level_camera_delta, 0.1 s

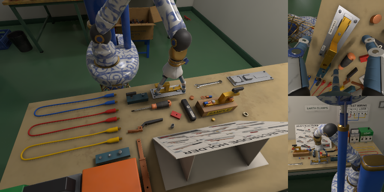R 129 517 479, -4 100 2, 17 3 -98, 142, tips 0 -78 147, 69 40 147, -70 40 147. Base. Camera 583, 1 78 62, 100 -1 0

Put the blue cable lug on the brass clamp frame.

R505481501500498500478t500514499i490494500m510494500 B500500500
